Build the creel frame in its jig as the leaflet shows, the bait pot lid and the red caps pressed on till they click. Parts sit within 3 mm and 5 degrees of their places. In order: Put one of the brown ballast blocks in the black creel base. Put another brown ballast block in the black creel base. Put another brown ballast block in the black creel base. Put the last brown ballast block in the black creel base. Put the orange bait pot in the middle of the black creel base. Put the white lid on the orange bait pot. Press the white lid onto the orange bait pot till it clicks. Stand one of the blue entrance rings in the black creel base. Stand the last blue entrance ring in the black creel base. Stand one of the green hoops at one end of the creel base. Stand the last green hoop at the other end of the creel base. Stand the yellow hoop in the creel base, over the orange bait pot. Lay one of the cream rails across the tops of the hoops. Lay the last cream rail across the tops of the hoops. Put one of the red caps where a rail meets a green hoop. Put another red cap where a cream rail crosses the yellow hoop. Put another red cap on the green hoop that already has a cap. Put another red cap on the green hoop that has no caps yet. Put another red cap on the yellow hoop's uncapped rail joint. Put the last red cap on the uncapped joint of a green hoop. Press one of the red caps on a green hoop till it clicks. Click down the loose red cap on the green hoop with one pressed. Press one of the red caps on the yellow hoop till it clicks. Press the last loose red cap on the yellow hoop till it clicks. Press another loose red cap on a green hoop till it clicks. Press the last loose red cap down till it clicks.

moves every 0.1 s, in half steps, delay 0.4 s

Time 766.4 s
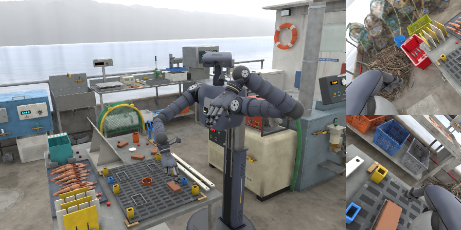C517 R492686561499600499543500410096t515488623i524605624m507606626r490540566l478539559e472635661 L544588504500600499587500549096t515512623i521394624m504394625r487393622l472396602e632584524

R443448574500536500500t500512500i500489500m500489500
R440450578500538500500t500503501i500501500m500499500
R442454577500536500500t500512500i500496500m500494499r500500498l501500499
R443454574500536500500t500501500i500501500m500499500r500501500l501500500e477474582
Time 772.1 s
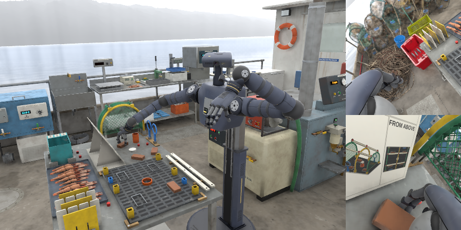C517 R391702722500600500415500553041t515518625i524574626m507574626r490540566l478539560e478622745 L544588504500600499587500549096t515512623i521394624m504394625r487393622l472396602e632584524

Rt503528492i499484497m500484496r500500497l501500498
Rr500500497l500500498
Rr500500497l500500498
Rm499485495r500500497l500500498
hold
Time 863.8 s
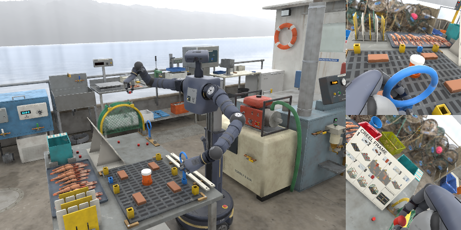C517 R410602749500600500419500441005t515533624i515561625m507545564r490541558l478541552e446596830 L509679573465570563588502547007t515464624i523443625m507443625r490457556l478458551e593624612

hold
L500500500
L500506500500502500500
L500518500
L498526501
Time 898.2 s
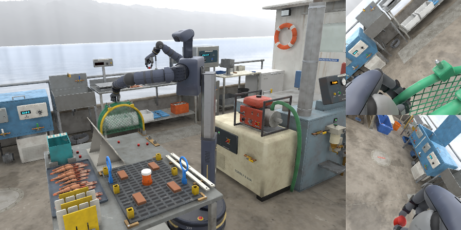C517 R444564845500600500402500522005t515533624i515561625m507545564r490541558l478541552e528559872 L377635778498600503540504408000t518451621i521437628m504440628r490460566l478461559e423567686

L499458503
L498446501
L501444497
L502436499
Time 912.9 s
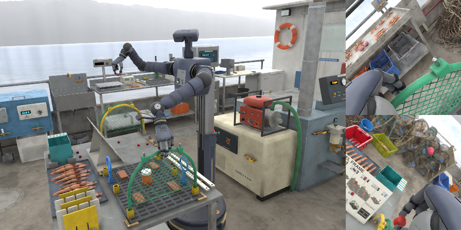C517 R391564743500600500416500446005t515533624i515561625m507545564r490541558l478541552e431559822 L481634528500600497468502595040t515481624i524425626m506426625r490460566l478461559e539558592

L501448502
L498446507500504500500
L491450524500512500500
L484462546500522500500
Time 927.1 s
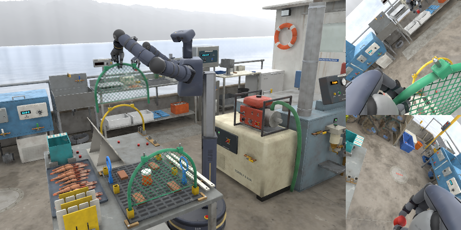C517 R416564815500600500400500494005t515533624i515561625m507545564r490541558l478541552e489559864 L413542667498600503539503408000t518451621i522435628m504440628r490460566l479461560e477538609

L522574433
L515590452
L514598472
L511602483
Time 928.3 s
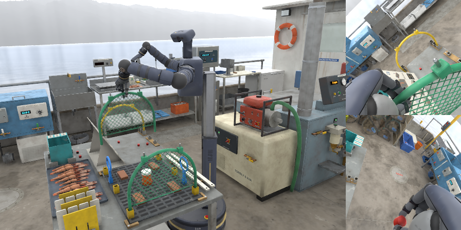C517 R416564815500600500400500494005t515533624i515561625m507545564r490541558l478541552e489559864 L425587630499600502539503408000t518451621i522435628m504440628r490460566l479461560e507558594

L501558497
L500536500
hold
hold
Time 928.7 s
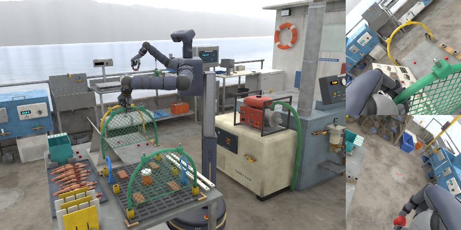C517 R417564815500600500400500494005t515533624i515561625m507545564r490541558l478541552e489559864 L426609628499600503539503408000t518450621i522435628m504440628r490460566l479461560e511561594

hold
hold
hold
L501498502
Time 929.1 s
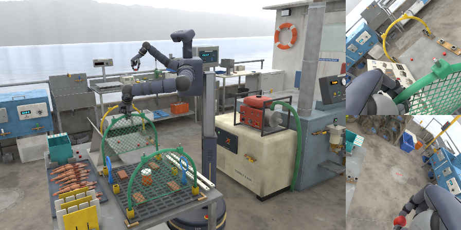C517 R416564815500600500400500494005t515533624i515561625m507545564r490541558l478541552e489559864 L426618628499600503538503408000t518450621i522435628m504440628r490460566l479461560e511561594

hold
hold
hold
L501510497500502500500
L502520495500504500500
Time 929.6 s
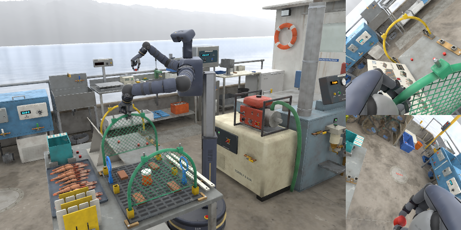C517 R416564815500600500400500494005t515533624i515561625m507545564r490541558l478541552e489559864 L426618628499600503538503408000t518450621i522435628m504440628r490460566l479461560e511561594

L502526495500504500500
L503524497500504500500
L502520499
L502518499
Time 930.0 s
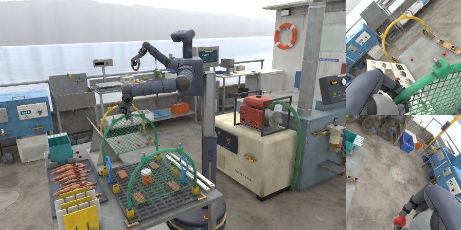C517 R417564815500600500400500494005t515533624i515561625m507545564r490541558l478541552e489559864 L427620627499600503538503407000t518450621i522435628m504440628r490460566l479461560e510561594

hold
L500502500
hold
hold
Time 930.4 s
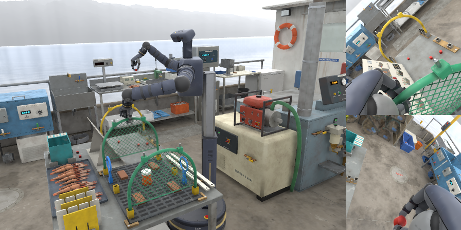C517 R416564815500600500400500494005t515533624i515561625m507545564r490541558l478541552e489559864 L427625627499600503535503407000t518450621i522435628m504440628r490460566l479461560e509562594

L503514501
L503530503499500503500
L506536504
L503530503499500503500
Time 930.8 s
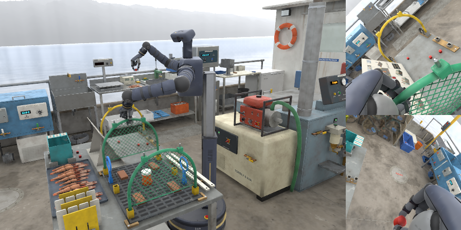C517 R416564815500600500400500494005t515533624i515561625m507545564r490541558l478541552e489559864 L427626627499600503535503407000t518450621i522435628m504440628r490460566l479461560e509562594

L503518501
hold
hold
Lt501484491i500506499m500506498
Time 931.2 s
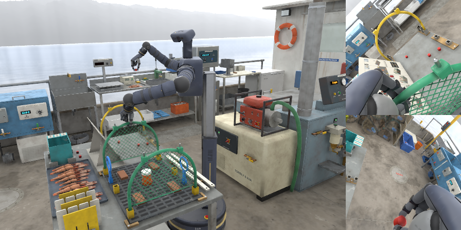C517 R416564815500600500400500494005t515533624i515561625m507545564r490541558l478541552e489559864 L428632627498600502535503407000t518450621i522435628m504440628r490460566l479461560e509563594

L500500500t500495497i500502499m500502499
Lt500501500i500499500m500499500
Lt500502500i499498500m500498500
Lt500503500i499496500m500497500
Lt500503500i499496500m499496500
Lt498516502i500492498m501491498
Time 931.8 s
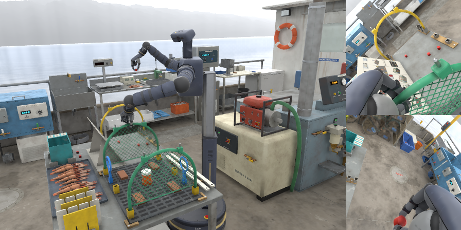C517 R417564815500600500400500494005t515533624i515561625m507545564r490541558l478541552e489559864 L428633627497600502535503406000t518451621i522435628m504439628r490460566l479461560e509563594

Lt498523503i501489498m502488498
Lt498521503i502494498m502491498
Lt498513502i502499499
Lm501500499
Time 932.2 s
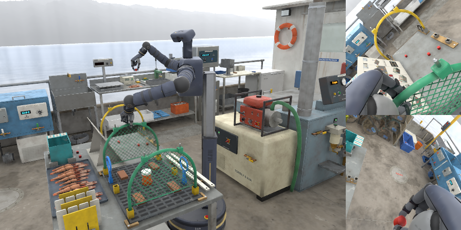C517 R416564815500600500400500494005t515533624i515561625m507545564r490541558l478541552e489559864 L428634627497600502535503406006t518454621i521432628m504436628r490460566l479461560e509563594

Lt499503500
Li500501500
hold
hold
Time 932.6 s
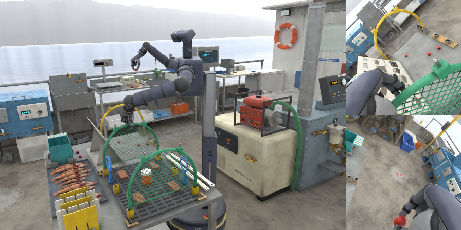C517 R416564815500600500400500494005t515533624i515561625m507545564r490541558l478541552e489559864 L428634627497600502535503406038t516477624i523424626m505425626r490460566l479461560e509563594

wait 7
L500498500
L500478500
L501458502
L501446502
L499442509
L490446537500498500500
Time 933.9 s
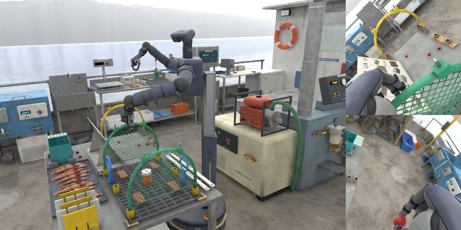C517 R416564815500600500400500494005t515533624i515561625m507545564r490541558l478541552e489559864 L428633627497600502535503406040t515480624i523426626m506426625r490460566l479461560e509563594

L480460566499498498500
L472476590499498498500
L468492604499496498500
L467500608e437502513
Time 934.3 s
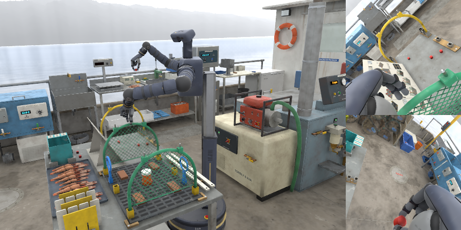C517 R417564815500600500400500494005t515533624i515561625m507545564r490541558l478541552e489559864 L428623628497600502535503407040t515480624i523426626m506426625r490460566l479461560e511562594

L469500608500496500500e434498516
L470500605500496500500e431496521
L470502605500496500500
L471502607500496500500
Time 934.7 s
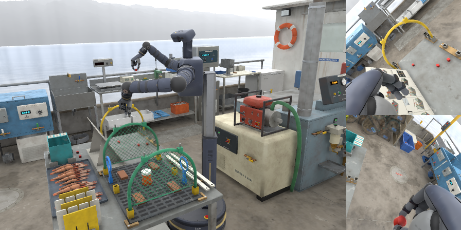C517 R417564815500600500400500494005t515533624i515561625m507545564r490541558l478541552e489559864 L422617646498600501538501407040t515481624i523426626m506426625r490460566l479461560e503562595

L472504609500496500500
L472504609500496500500
L473504606500494500500e421496554
L473504606499494498500e423492560
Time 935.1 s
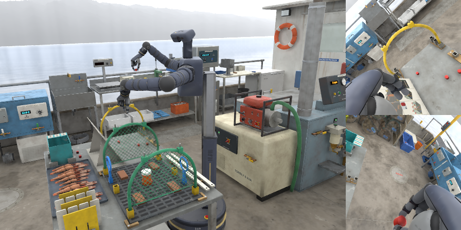C517 R417564815500600500400500494005t515533624i515561625m507545564r490541558l478541552e489559864 L415617669499600500540501408040t515481624i523426626m506426625r490460566l479461560e487562600

L473504606500496500500e426496568
L473506606500496500500e429498575
L471506607500496500500e434500580
L469504606e437498587
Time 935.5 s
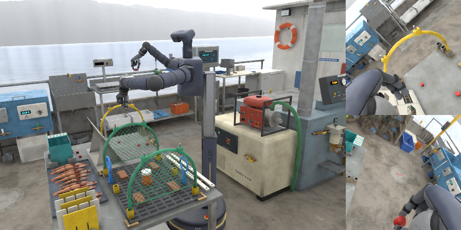C517 R416564815500600500400500494005t515533624i515561625m507545564r490541558l478541552e489559864 L409618693499600500543500410040t515481624i523426626m506426625r490460566l479461560e469562611

L466504605500498500500
L466504605
L465506603
L465504596
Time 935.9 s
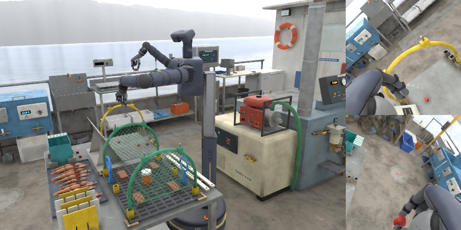C517 R416564815500600500400500494005t515533624i515561625m507545564r490541558l478541552e489559864 L403619716500600499546499411040t515481624i523426626m506426625r490460566l479461560e453561627

L467502589e476506591
Re504498501 L475502570e485504573
L482502546e490502552
L490502520
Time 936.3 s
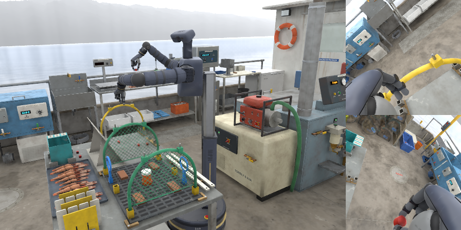C517 R416564815500600500400500494005t515533624i515561625m507545564r490541558l478541552e489560864 L395621739501600499547499412040t515481624i523426626m506426625r490460566l479461560e442563648

hold
hold
L501500497
hold
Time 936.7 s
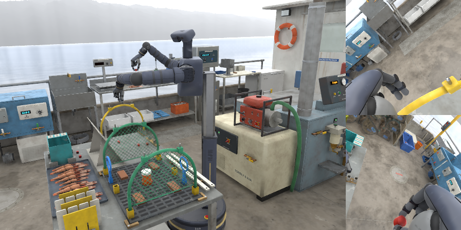C517 R417565815500600500400500494005t515533624i515561625m507545564r490541558l478541552e489560864 L390621755501600499547499412040t515480624i523426626m506426625r490460566l479461560e438564665

hold
hold
L500502500
hold
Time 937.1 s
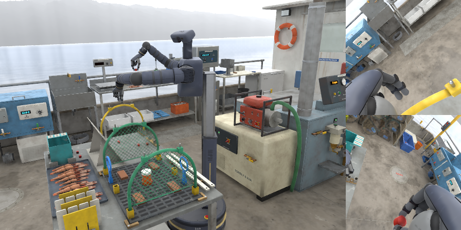C517 R416564815500600500400500494005t515533624i515561625m507545564r490541558l478541552e489560864 L389621756501600499547499412040t515480624i523426626m506426625r490460566l479461560e438564666

hold
hold
hold
L500518500t500498500i500502500m500501500
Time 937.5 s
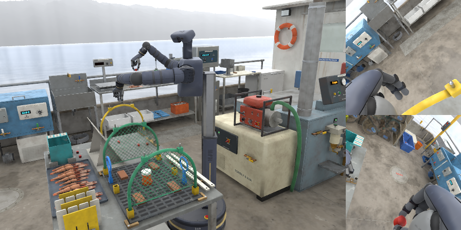C517 R416564815500600500400500494005t515533624i515561625m507545564r490541558l478541552e489560864 L389621756500600499547499412040t515480624i523426626m506426625r490460566l479461560e438564666

L497538499501498502500t501490498i500505499m500504499r500499498l500500499
L497548499t500497500i500502500m500501500r500499500l500501500
L499544498t501490498i500505499m500505499r500500498l500500499
L499540498t500502501i500501501m500501501r500500501l500500501
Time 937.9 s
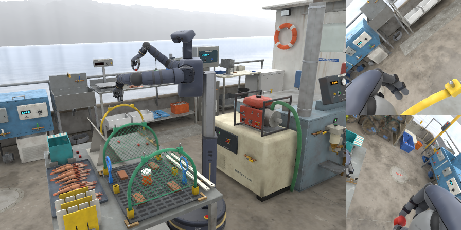C517 R417564815500600500400500494005t515533624i515561625m507545564r490541558l478541552e489560864 L389621756500600499547499412040t515480624i523426626m506426625r490460566l479461560e438564666

L499530498t500495499i500503499m500503499r500500499l501500500
L500516500t499505501i500499500m500500501r500500501
hold
hold
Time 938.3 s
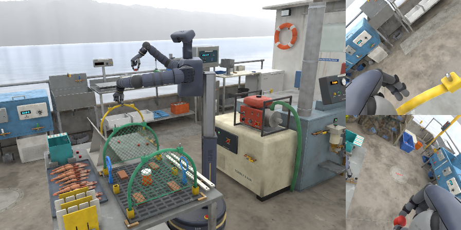C517 R416564815500600500400500494005t515533624i515561625m507545564r490541558l478541552e489560864 L389630756500600500547500412031t515474624i523429625m506428625r490459565l478461559e438569666

L502500499
Lt501492500i498504500m498506499
Lt501487499m498505501
Lt502486499i499504501m498505501
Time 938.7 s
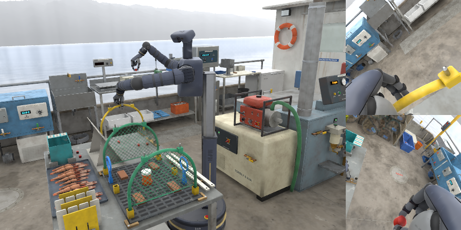C517 R416564815500600500400500494005t515533624i515561625m507545564r490541558l478541552e489560864 L389634756500600500547500412030t515475624i523431625m506430625r490460566l479461559e439571667

Lt502485497i500504500m499505500
Lt502485496i500504500m499505500
Lt502486496i500504500m500505500
Li500504500m500505500
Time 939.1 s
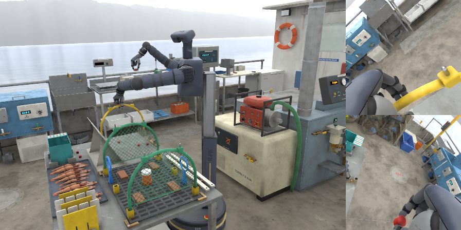C517 R416564815500600500400500494005t515533624i515561625m507545564r490541558l478541552e489560864 L389635756500600500547500412019t516467624i522434625m504435626r490460566l479461559e439571667

Lt501492498i500504500m501506499
Lt501490496i499504500
Lt501487495i499504500
Lt501485493
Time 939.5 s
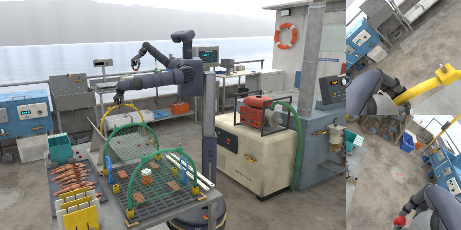C517 R416564815500600500400500494005t515533624i515561625m507545564r490541558l478541552e489560864 L389635756500600500548500412000t518452621i522438626m504440626r490460566l479461559e439571667

Lt501484491
Li500504500
L499494504t501485491
L498476505t501486491
L498456505t501488492e497472499
